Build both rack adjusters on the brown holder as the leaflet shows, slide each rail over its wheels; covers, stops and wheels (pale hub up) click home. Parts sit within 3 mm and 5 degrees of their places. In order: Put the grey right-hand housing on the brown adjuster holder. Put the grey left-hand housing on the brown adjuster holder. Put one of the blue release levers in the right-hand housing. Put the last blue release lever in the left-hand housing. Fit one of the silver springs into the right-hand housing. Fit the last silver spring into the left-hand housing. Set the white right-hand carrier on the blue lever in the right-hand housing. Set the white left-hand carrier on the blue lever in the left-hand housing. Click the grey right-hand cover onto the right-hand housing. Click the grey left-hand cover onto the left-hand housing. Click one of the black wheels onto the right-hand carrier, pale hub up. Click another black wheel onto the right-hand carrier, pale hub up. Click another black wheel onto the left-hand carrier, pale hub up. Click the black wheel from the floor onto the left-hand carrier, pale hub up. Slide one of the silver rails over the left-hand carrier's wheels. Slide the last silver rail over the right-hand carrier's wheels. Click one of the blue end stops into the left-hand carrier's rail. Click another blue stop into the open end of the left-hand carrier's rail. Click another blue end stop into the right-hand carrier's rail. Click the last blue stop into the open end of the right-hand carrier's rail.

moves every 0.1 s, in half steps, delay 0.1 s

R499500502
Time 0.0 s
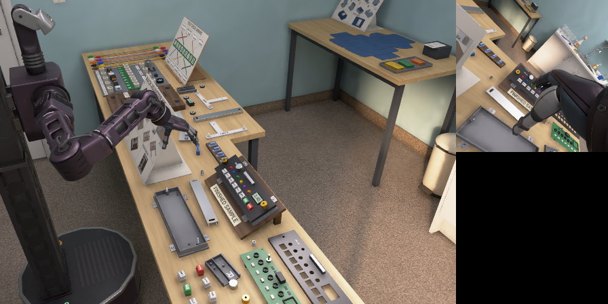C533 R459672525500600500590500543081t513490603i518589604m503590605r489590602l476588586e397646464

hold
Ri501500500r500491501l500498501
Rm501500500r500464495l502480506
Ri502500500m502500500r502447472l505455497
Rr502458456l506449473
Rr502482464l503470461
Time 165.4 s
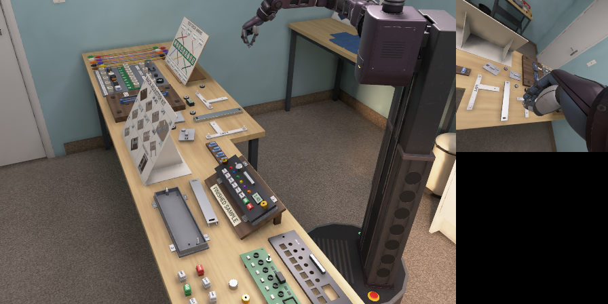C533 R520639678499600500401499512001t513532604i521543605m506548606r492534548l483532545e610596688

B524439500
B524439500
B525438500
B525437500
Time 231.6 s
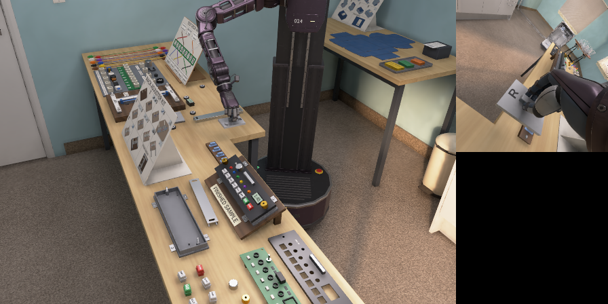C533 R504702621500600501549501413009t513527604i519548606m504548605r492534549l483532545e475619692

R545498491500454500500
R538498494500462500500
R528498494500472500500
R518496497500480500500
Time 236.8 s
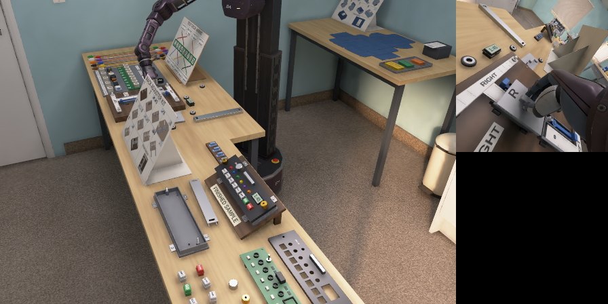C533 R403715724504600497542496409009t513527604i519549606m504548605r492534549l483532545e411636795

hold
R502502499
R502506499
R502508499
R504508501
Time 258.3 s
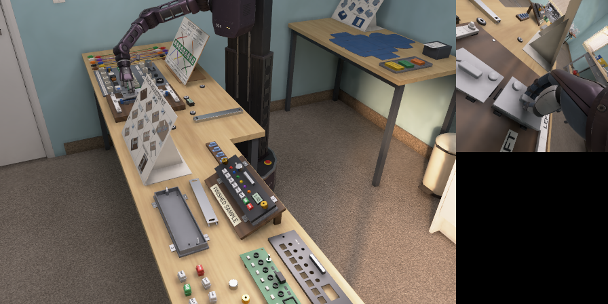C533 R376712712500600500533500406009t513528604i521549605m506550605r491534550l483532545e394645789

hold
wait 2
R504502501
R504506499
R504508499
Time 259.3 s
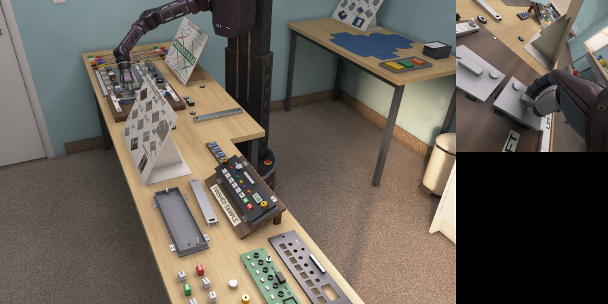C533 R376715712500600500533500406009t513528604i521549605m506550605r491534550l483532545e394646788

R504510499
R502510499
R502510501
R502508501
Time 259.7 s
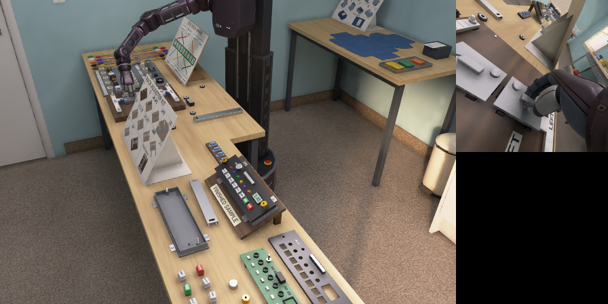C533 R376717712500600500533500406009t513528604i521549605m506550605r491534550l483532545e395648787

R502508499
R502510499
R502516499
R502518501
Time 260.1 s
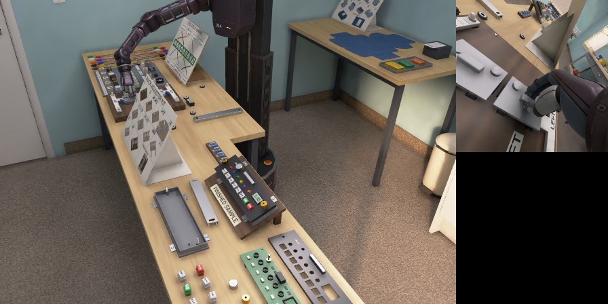C533 R376718712500600500533500406009t513528604i521548605m506550605r491534550l483532545e395649786

R502500499500500500500l500499500
hold
hold
hold
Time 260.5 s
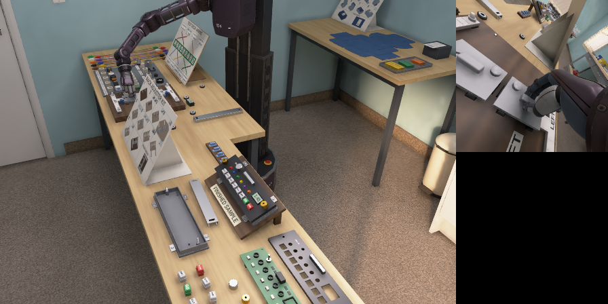C533 R376718712500600499533499406009t513528604i521548605m506550605r491534549l482531545e395648787

Rt502518493
hold
R502502501
R502506501
R502510501
R502514501
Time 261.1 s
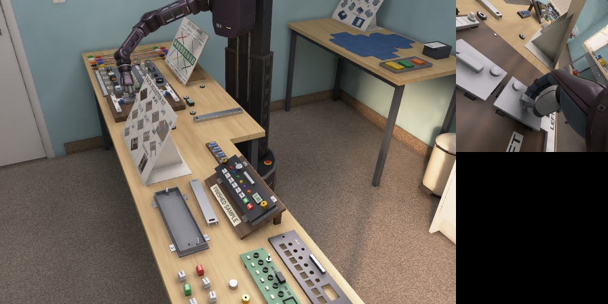C533 R376718712500600499533499406009t512528604i521548605m506550605r491534549l482531545e395649786

R502518501
R502522501
R502524501
R502528501
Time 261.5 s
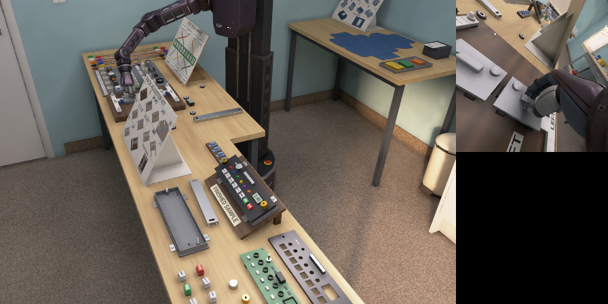C533 R376718712500600499533499405009t512527604i521548605m506549605r491534549l482531545e395649786

R502532501
R502536501t501512497
R497504497500500500500i498493498
hold
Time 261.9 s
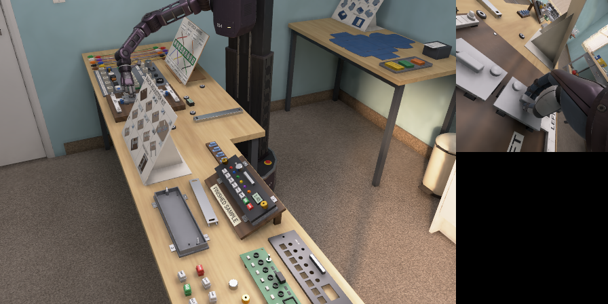C533 R376718712500600499533499405009t512527604i521548605m506549605r491534549l482531545e395649786

R497504497
Rt500514496m499492496
Rt500511497
R499504498500500500500
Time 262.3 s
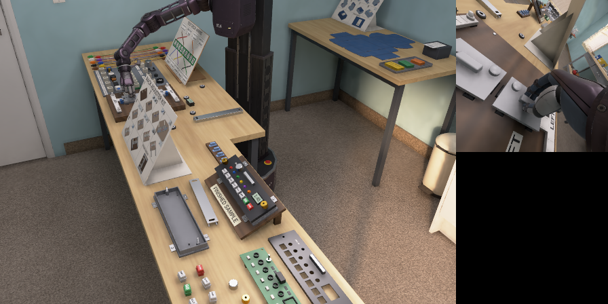C533 R376718712500600499533499405009t513526605i521547605m507548604r491534549l482531545e395649786

Rt500507499i499496499m499495498
Rt500501500i500499500m500499500
Rt500498500i500502500m500502500
Rt500496500i500504500m500504500
Rt499494500i501508500m500506500r500500501l500500501
Rt499494500i500509500m499505500r500500503l500501502
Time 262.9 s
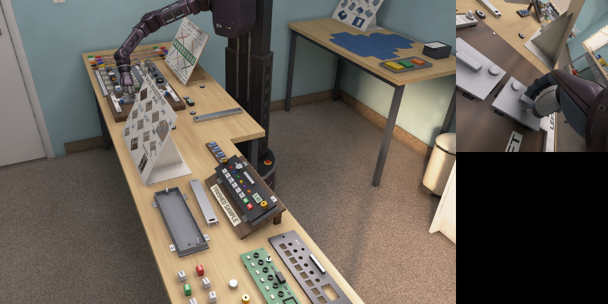C533 R376718711500600499532499405015t514524604i521551605m507553605r491534550l482531546e395649786

Ri499508499r500500503l500500502
R502504499t498495500r500500503
R502502499t498495500i499502500r500501503l501500501
R502498501i499499501r500500502
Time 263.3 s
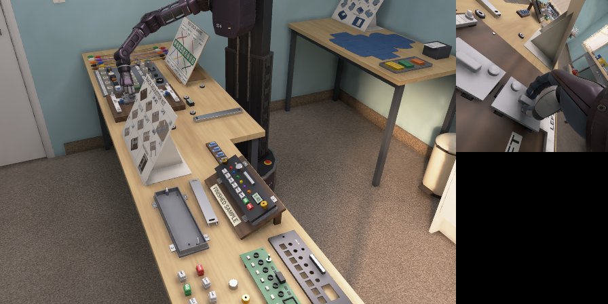C533 R376719711500600499532499405023t513522604i520559605m506556605r491534554l482531548e395649786

R501488502t498495501i500497501r500500502
R501474502t499498501i500498500l500501502
R502462499t501507499i500498499m500497499
R504460499t501503500i500499500m500501501
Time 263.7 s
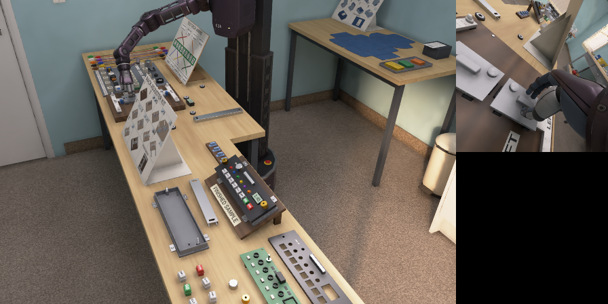C533 R375714712500600499533499405023t512520604i520556605m506555605r492534555l482532550e394647788

R504462499t501507499i500497500m500498500
R502472501t500500501i500500501m500502501
R502480499i500501500
R502490499
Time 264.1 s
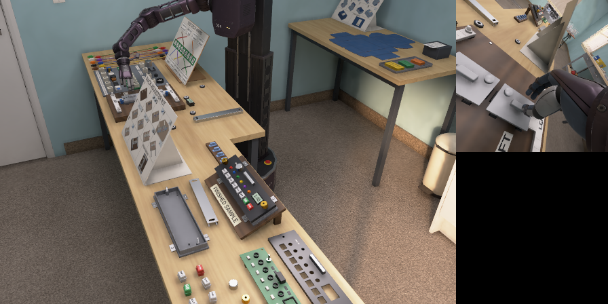C533 R376708711500600499532499405020t513523605i520556606m506556605r492534555l482533550e393644789

hold
hold
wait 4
R522496506500490500500t500492500i500508500m500509500
R543494513500480500500t500490500i500510500m500510500
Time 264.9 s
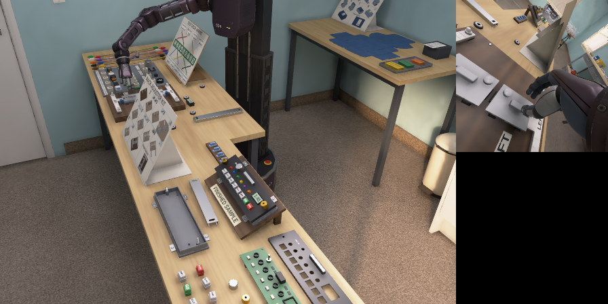C533 R375708711500600499533499405021t512522605i520556605m506556605r492534555l482533550e393644789

R569496522500468500500e498492523
R589498529500458500500e499494525
R605498533500450500500e499494525
R614500535502446499500
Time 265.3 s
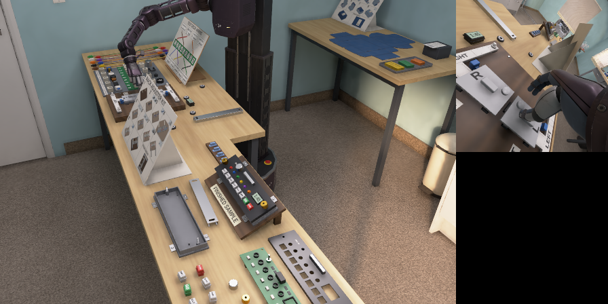C533 R388707715500600499552499415040t512513605i520566605m506566606r492534555l482533550e393642794

R616498536502444499500
R617498538502444499500
R617500538499444498500
R616500536499444498500
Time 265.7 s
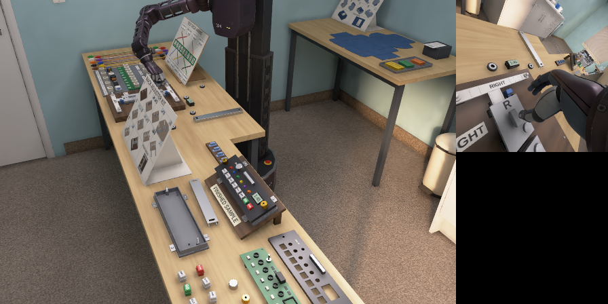C533 R412707723499600500581500441041t512513605i520566605m506566606r492534555l482533550e393642797

R614500535502444499500
R604502531502448499500e502510470
R582518525502460499500
R554534516500474500500
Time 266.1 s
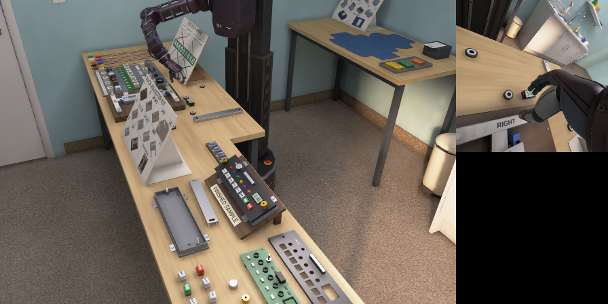C533 R437708731500600499598500480041t512513605i520566605m506566606r492534556l482533550e394646792

R530540510500486500500
R511536503
R504522499
hold
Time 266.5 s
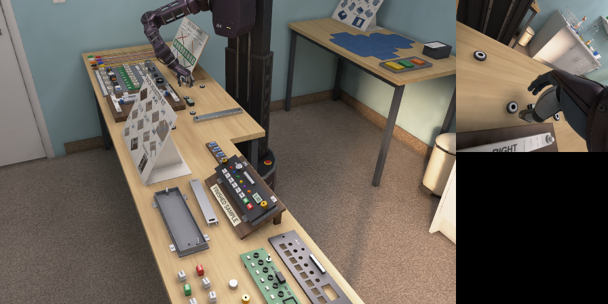C533 R442715733500600500599500489041t512513605i520566605m506566606r492534556l482533550e395650790

R502500499
hold
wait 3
R502514501
R502532501
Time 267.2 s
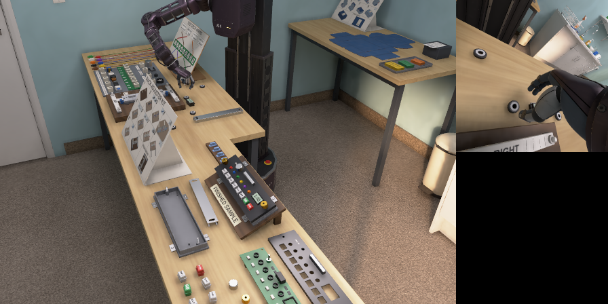C533 R442716732500600500599500489041t512513605i520566605m506566606r492534556l482533550e395650790

R502546501502500499500
R502552501
R502550501
R502538499
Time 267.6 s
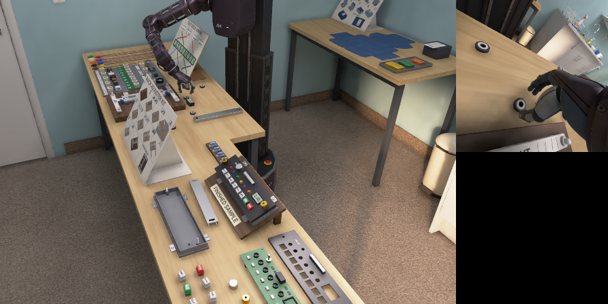C533 R442726733500600501599500489041t512513605i520566605m506566606r492534556l482533550e398655788

R500524500
R502514499
R502506499
hold
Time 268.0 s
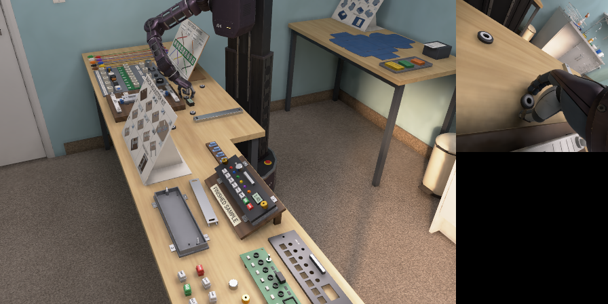C533 R442731733500600500599500489041t513512605i520566605m506566605r492534556l482533550e399657788

Rt500500499
hold
Rt500506500i500495500m500495500
Rt500505500
Ri500495500m500495500
Rt500504500i500495500m500495500
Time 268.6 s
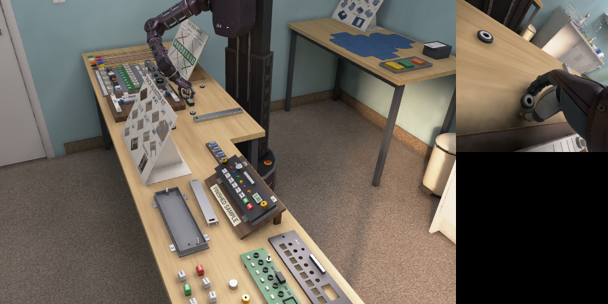C533 R442731733500600500599500489034t513516604i520563605m506563605r492534556l482533550e399657788

Rt500504500i500495500m500495500
Rt500504500i500495500m500495500
Rt500505500i500495500m500495500
Rt500500499i500499500m500495500
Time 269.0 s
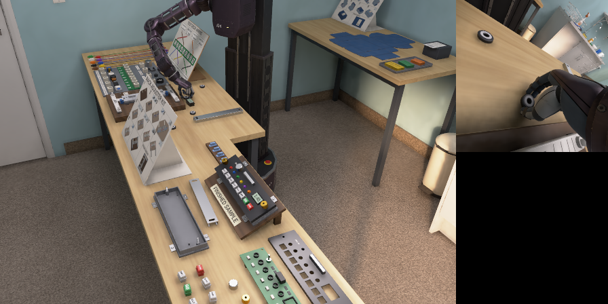C533 R442731733500600500599500489026t513518605i520556606m506557606r492534556l482533550e399657788

Rt500506499i499497499m500498499
Rt501516496i499493498m499495497r500500498l500501498
Rt502525493i499490497m499491496l501500498
Rt502525492i499489496m499490496r500500497l501500498
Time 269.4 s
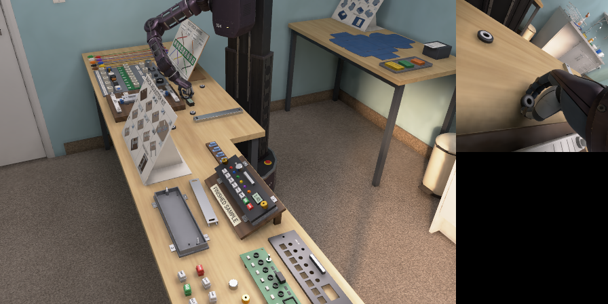C533 R442731733500600500599500489023t513520604i520556605m505556605r492534554l482533548e399657788

Ri498488496m500489496l501500498
Rr500500498
Rm500488496r500500498l500500498
Rr500500498l500500498
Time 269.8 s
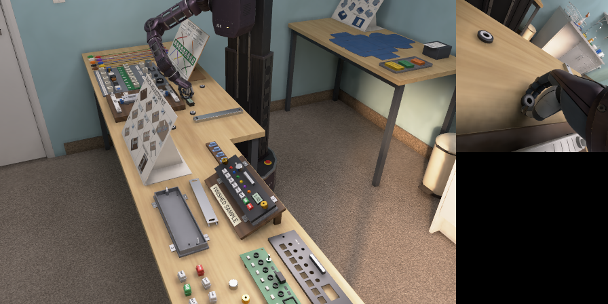C533 R442731733500600500599500489022t513521604i520555605m505556605r492534552l483533546e399657788

hold
Rr500500498l500501498
hold
Rr500501498l501499501
hold
Rr500500499
hold
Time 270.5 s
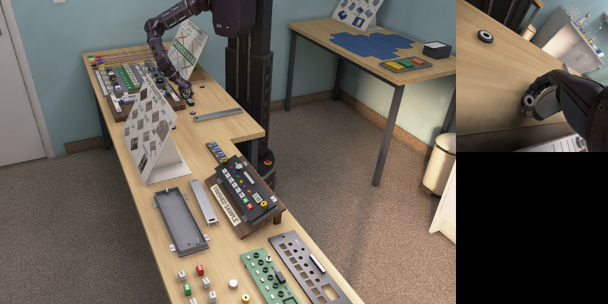C533 R442731733500600500599500489022t513521604i520555605m505556605r492534548l483532545e399657788

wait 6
R502478499
R500452500e486472508
R495424504e480458516
R484410511e476448527
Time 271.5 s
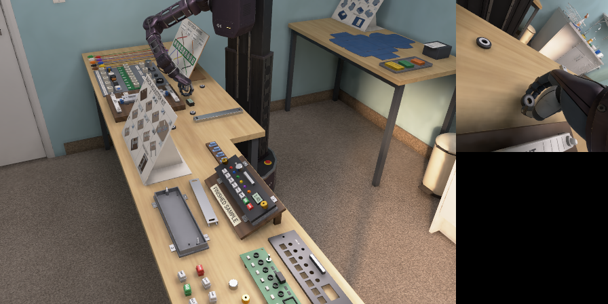C533 R441722733500600500599500489022t513521604i520555605m505556605r492534548l483532545e396652789

R458414526
R431432542499500498500
R413460553
R409486554
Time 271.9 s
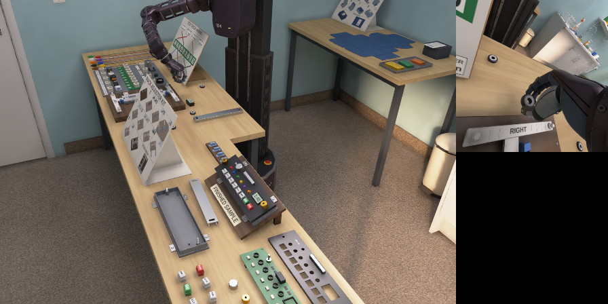C533 R428708741501600499599499488022t513521604i520555605m505556605r492534548l483532545e393642802

R422510547502498499500
R439522536
R468530519
R488532508
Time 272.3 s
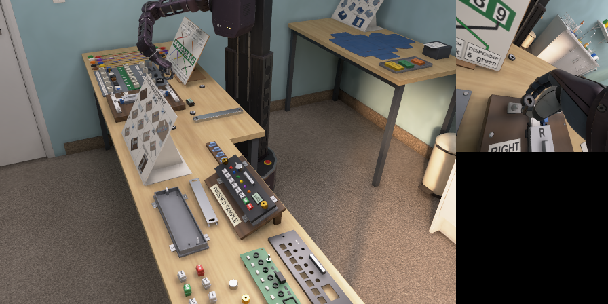C533 R415711749501600500599499489022t513521604i520555605m505556605r492534548l483532545e394640808

R501522502
hold
R502500499
hold
hold
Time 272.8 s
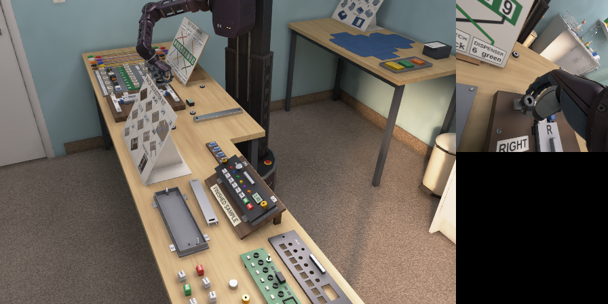C533 R415714749501600500599499489022t513521604i520555605m505556605r492534548l483532545e394641807

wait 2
R504502499498500501500
R504504499
R504508501498502499500
R504510501
R502510501
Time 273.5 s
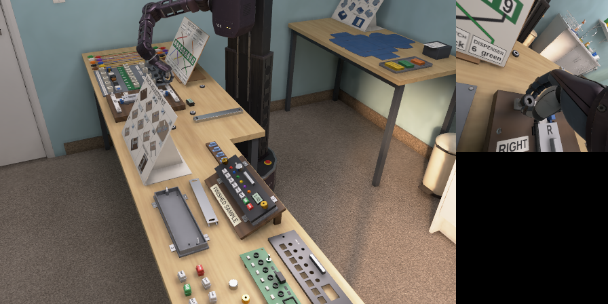C533 R415715749501600499599499489022t513521604i520555605m505556605r492534548l483532545e395642807

R502510499
R502510499
R502508499
R502508499
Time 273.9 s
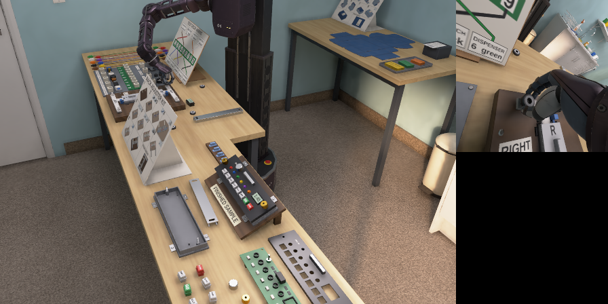C533 R415717749502600499599498488022t513521604i520555605m505556605r492534548l483532545e395643807

R502510499
R502508499
R502498499
hold
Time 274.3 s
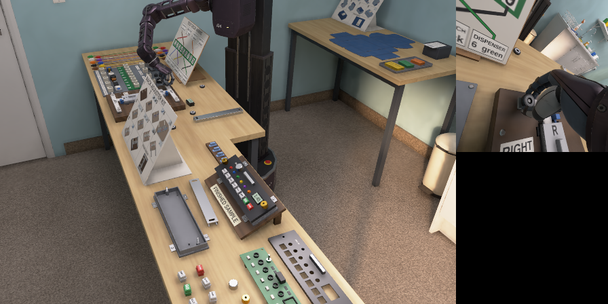C533 R416718749502600498599498488022t513521604i520555605m505555605r492534548l483532545e395643807

hold
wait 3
Rt501515496i499492498m500492497
Rt500504499i500498499m500498499
Rt500499500i500502500m500501500
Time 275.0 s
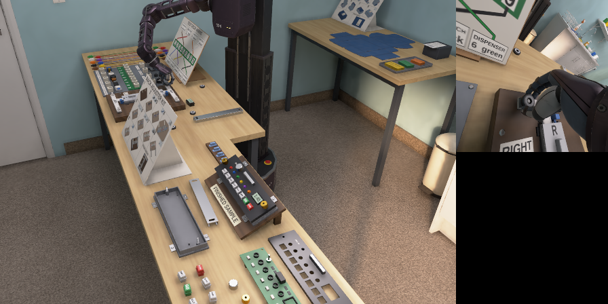C533 R416718749502600499599498488023t513520604i520555605m505556605r492534548l483532545e395643807

Rt500497500i500504500m500504500
Rt500496500i500505500m500506500r500500501
Ri500505500m500506500l500500502
Rt500498500i499503500m500503500r500501504
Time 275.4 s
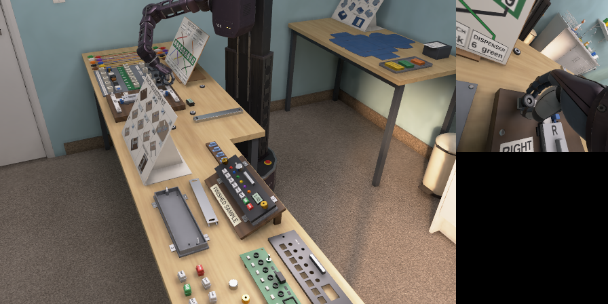C533 R415718749502600499599498488030t512517604i521559605m505560605r492534549l483532545e395643807

Rt501500500r500500503l500500502
R502498499t500501500r500499503
R502492499r500499503l500500502
R500486500m500499500r500500502
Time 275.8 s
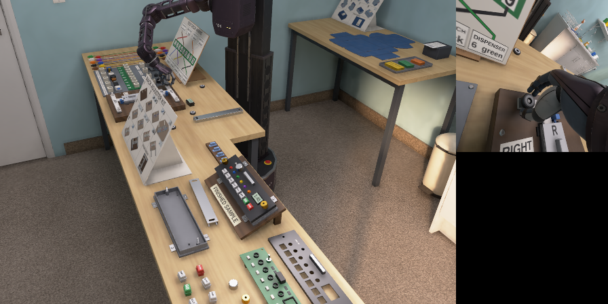C533 R416718749502600499599498488034t513516604i520562605m505563605r492533553l482532548e395643807

R496482499501500502500
R492482500r500500501l500500501
R485488500501500502500
R482496501501500502500
